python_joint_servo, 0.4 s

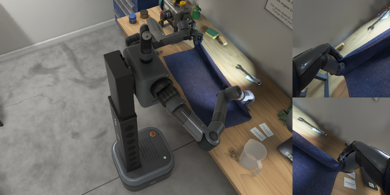R joints 22 71 -39 120 28 -57 62, 589 -266 142, 14 0 -99, 99 -1 14, 0, tips 15 48 119, 24 57 124, 6 59 124, -13 54 121. L joints 10 37 -6 105 26 -65 19, 618 348 112, 13 0 -99, -99 0 -13, 0, tips 18 -46 120, 25 -59 124, 6 -55 124, -13 -52 121. Torso joints 673. Base. Camera -366 -997 1577, 23 56 -80, 92 -40 -2
right.servo_j([0.389, 1.236, -0.685, 2.097, 0.491, -0.993, 1.074])
right.gripper.move(0.000)
right.move_thumb(0.015, 0.048, 0.119)
right.move_index(0.024, 0.057, 0.124)
right.move_middle(0.006, 0.059, 0.124)
right.move_ring(-0.013, 0.054, 0.121)
left.servo_j([0.183, 0.645, -0.110, 1.836, 0.459, -1.141, 0.328])
left.gripper.move(0.000)
left.move_thumb(0.018, -0.046, 0.120)
left.move_index(0.025, -0.059, 0.124)
left.move_middle(0.006, -0.055, 0.124)
left.move_ring(-0.013, -0.052, 0.121)
torso.move(0.673)
base.move(0.000, 0.000, 0.000)

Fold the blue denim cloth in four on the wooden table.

right.servo_j([0.207, 1.349, -0.635, 2.271, 0.343, -0.975, 1.228])
right.move_thumb(0.021, 0.071, 0.106)
right.move_index(0.023, 0.038, 0.115)
right.move_middle(0.006, 0.050, 0.119)
left.servo_j([0.035, 0.650, -0.061, 1.983, 0.445, -1.108, 0.320])
left.move_thumb(0.021, -0.070, 0.106)
left.move_index(0.023, -0.039, 0.116)
left.move_middle(0.006, -0.046, 0.120)
torso.move(0.672)
